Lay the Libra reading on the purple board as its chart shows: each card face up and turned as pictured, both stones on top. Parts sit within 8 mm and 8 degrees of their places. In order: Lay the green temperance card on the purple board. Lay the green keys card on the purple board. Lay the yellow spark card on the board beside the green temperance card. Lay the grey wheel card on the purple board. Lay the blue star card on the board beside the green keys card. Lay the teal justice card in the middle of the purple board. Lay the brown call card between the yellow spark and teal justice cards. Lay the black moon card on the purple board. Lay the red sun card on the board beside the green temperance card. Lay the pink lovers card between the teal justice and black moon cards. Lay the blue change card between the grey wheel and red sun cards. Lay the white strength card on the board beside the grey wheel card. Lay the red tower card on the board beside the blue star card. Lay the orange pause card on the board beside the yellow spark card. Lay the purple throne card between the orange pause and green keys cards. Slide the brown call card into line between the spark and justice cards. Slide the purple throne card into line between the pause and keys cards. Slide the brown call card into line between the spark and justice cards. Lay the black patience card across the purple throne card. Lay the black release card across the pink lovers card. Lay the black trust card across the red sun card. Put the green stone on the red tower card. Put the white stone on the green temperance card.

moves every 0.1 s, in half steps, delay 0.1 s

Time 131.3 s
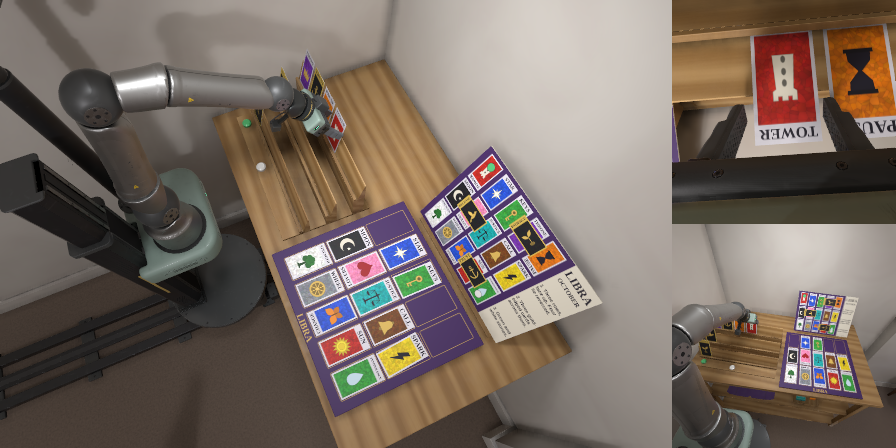C567 R495717418556579524461500592072e387634369

R505510502
R506512504
R506510504
hold
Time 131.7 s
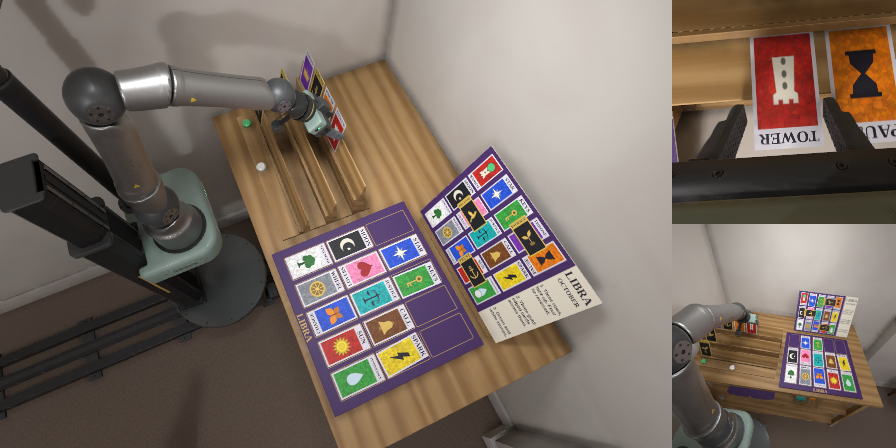C567 R496719419556579524461500592072e389634371

hold
hold
R503506501
R505510502
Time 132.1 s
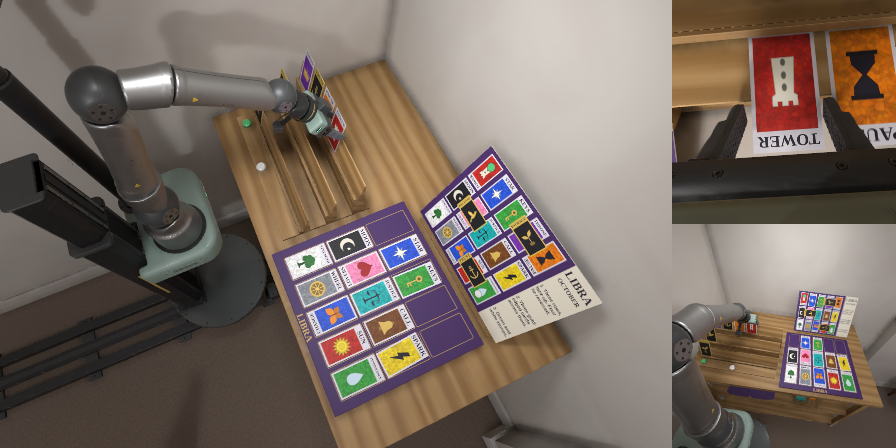C567 R497720419556579524461500592072e389634372

R505506502
hold
hold
R500500500500500500494
